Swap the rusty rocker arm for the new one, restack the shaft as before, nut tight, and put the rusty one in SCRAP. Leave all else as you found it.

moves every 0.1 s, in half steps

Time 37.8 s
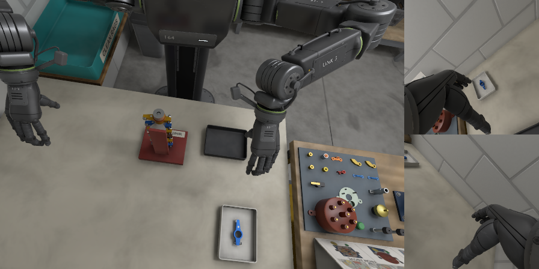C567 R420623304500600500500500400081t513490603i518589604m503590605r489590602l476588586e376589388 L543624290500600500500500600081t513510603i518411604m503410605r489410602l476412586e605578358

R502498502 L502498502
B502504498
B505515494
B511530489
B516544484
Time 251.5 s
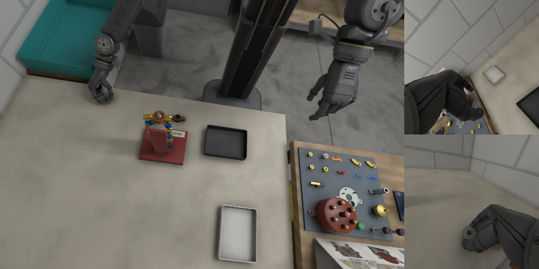C567 R424684360528586458417500444015t512520605i512558606m505537562r491534555l482533550e474601431 L573597310500600500511500599026t512487605i513435605m505463562r491466556l482467550e645524350

Rt501505498i502494498m500500498r500500499l500500498
Rt501511497i502488496m500500497r500500497
Rt501513496
R502494502t501515496i501486496m500500497l501500498
R502482502m500500497r500500498
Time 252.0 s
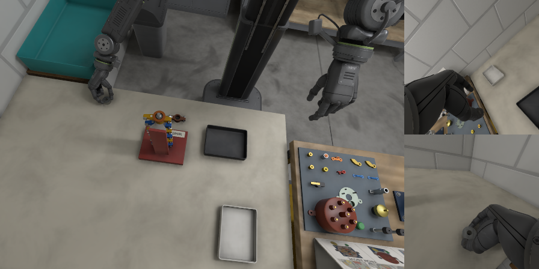C567 R424684360528586458417500444014t513521604i513557605m505537559r492534552l482533548e474601431 L573597310500600500511500599026t512487605i513435605m505463562r491466556l482467550e645524350

R502464502r500500498l501501498
R506436498500498502500m500500497r500500498l500500498
R516414493500492500500
R537400475500484500500m500500498r500500498l500500498
R560394460500474500500m500500498r500501498
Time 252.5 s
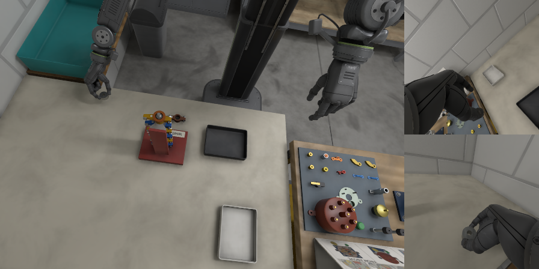C567 R425672358529587459419499442014t513521604i512557605m506537555r492534550l482533545e466589438 L573597310500600500511500599026t512487605i513435605m505463562r491466556l482467550e645524350

R574394449500468500500
R580396443500464498500
R582396441500464498500m500501499r500501498l500501499
R582396439500462498500
R582394441500462500500
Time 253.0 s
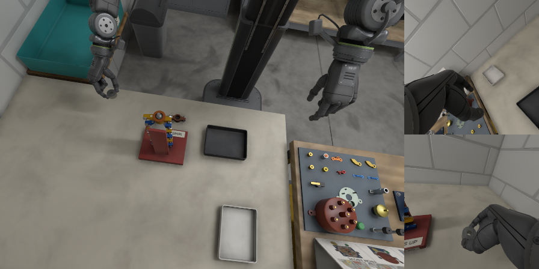C567 R441652347537587467434500425014t513521604i512557605m506538553r492535547l482534543e459569435 L573597310500600500511500599026t512487605i513435605m505463562r491466556l482467550e645524350

R580394439500462500500
R580394439500462500500
R582394437500462500500
R584398435500462500500
R587402433498462500500
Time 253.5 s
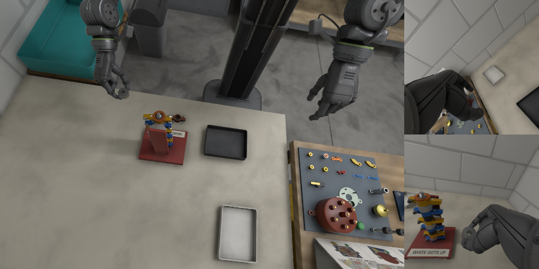C567 R455634337544587477453500412014t513521604i512557605m506538553r492536547l482534543e458562433 L573597310500600500511500599026t512487605i513435605m505463562r491466556l482467550e645524350

R593412429498462500500
R599428426498462500500
R601448424500464500500
R599466426500466500500
R580480441500472500500
